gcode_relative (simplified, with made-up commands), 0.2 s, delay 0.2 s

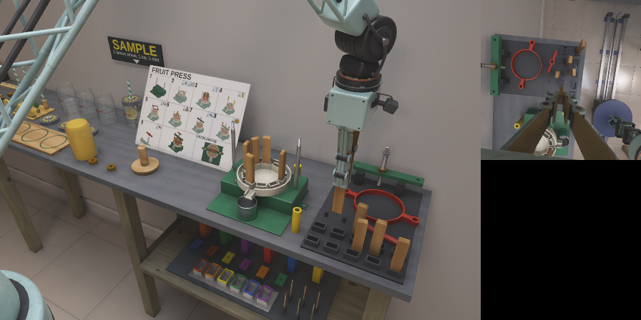R 693 -444 195, 1 -1 -100, -100 4 -1, 11. Camera -55 -586 737, 72 41 -56, 48 -88 -2

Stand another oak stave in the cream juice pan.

G91 G1 X5.8 Y37.8 Z25.1 A0.3 B0.0 C-6.7 S8.5
